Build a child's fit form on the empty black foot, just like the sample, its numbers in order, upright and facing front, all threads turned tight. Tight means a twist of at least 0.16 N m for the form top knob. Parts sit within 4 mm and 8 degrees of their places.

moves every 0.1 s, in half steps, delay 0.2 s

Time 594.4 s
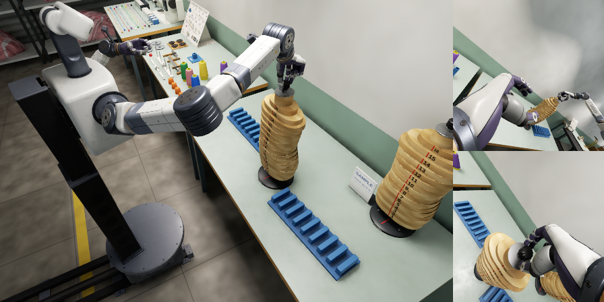C544 R547629466500600500545500589037t514521624i523572626m507572625r490540566l478539560e482602390 L395635569565499424424508435045t515483625i523424626m506423625r490460566l479461559e288686555

R500500503502404499500
R500500503500430500500
R498500501500466500500
hold
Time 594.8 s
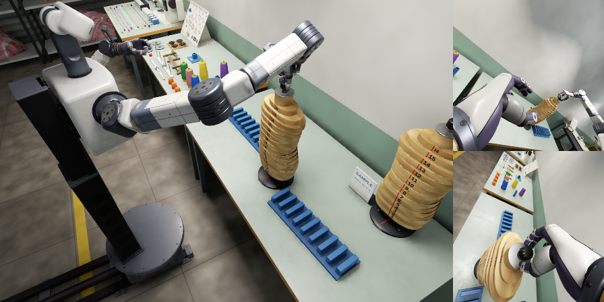C544 R547629466501600501475499597037t514521624i523572626m507572625r490540566l478539560e489603408 L395635569565499424424508435045t515483625i523424626m506423625r490460566l479461559e288686555

hold
hold
hold
hold
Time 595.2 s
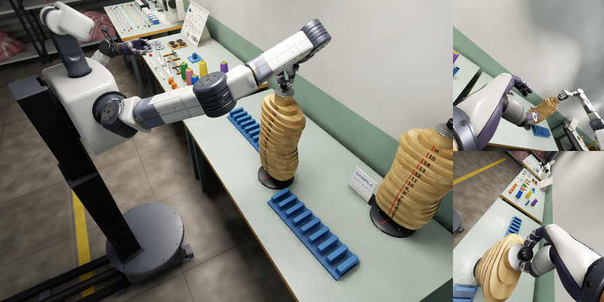C544 R547629466500600501467499594037t514521624i523572626m507572625r490540566l478539560e489603409 L395635569565499424424508435045t515483625i523424626m506423625r490460566l479461559e288686555

R502500503
R501500502
hold
hold
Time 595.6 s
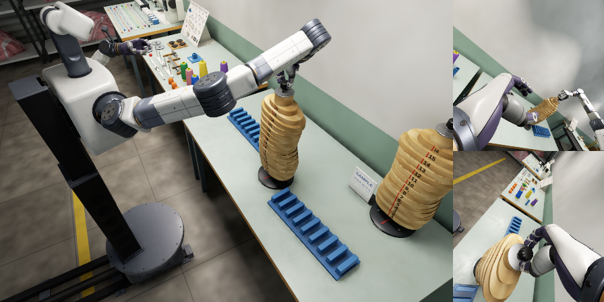C544 R547629466500600501467499595037t514521624i523572626m507572625r490540566l478539560e489603410 L395635570565499424424508435045t515483625i523424626m506423625r490460566l479461559e288686555

hold
Rt501510500i500495500m500495500
hold
Rt500499500i500495500m500495500
Rt500502500i500499500m500499500
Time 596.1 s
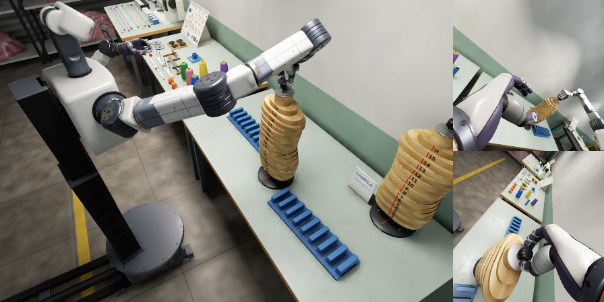C544 R547629466500600501468500595029t515525625i524569626m507569625r490540566l478539560e489603409 L395635570565499424424508435045t515483625i523424626m506423625r490460566l479461559e288686555

Rt501510498i500496499m500496499r500500499l501500499
Rt502520495i499493498m499494498r500500497l501500497
Rt502524492i499490497m499491496
Rt502523493r500500497l501501497
